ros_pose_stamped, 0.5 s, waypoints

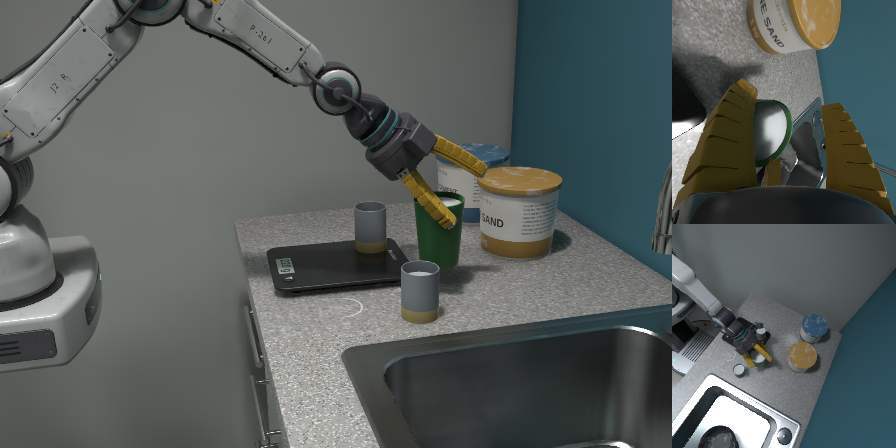R 705 -52 138, 71 -6 -70, 70 -6 71, 82. Camera 330 -1017 477, 19 92 -34, 98 -21 -3
pose: {position: {x: 0.7053, y: -0.0523, z: 0.1376}, orientation: {x: 0.678, y: 0.625, z: 0.262, w: 0.284}}
gripper: {position: 0.0815}

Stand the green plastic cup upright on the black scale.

pose: {position: {x: 0.5885, y: 0.0097, z: 0.1391}, orientation: {x: 0.648, y: 0.659, z: 0.273, w: 0.267}}
gripper: {position: 0.0666}
